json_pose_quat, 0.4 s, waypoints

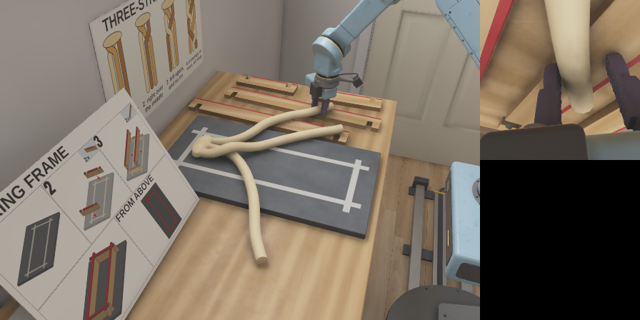R 535 -205 28, 0 0 -100, 71 -71 0, 38. Base. Camera 387 884 687, 27 -74 -62, -94 -35 0
{"arm": {"position": [0.535, -0.205, 0.028], "rotation": [0.001, -0.924, -0.382, 0.002], "gripper": 0.038}, "base": [0.000, 0.000, 0.000]}

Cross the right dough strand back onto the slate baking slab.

{"arm": {"position": [0.536, -0.205, 0.028], "gripper": 0.021}}
